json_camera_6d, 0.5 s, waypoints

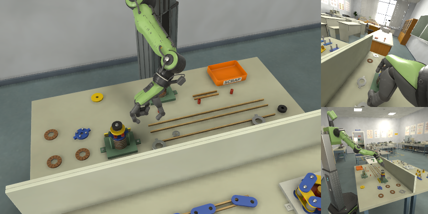R -43 49 1033, 5 90 44, -96 17 -23, 37, tips 15 11 113, 15 82 114, 6 44 74, -10 40 66. Base. Camera 1749, -1 -69 -72
{"arm": {"position": [-0.043, 0.049, 1.033], "rotation": [0.283, 0.413, -0.866, -0.958, 0.166, -0.234], "gripper": 0.037, "thumb": [0.015, 0.011, 0.113], "index": [0.015, 0.082, 0.114], "middle": [0.006, 0.044, 0.074], "ring": [-0.010, 0.040, 0.066]}, "base": [0.000, 0.000, 0.000]}

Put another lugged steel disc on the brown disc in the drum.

{"arm": {"position": [-0.009, 0.023, 1.038], "rotation": [-0.113, 0.499, -0.859, -0.993, -0.076, 0.086], "gripper": 0.037, "thumb": [0.015, 0.012, 0.113], "index": [0.015, 0.082, 0.114], "middle": [0.007, 0.044, 0.074], "ring": [-0.010, 0.040, 0.066]}, "base": [0.000, 0.000, 0.000]}
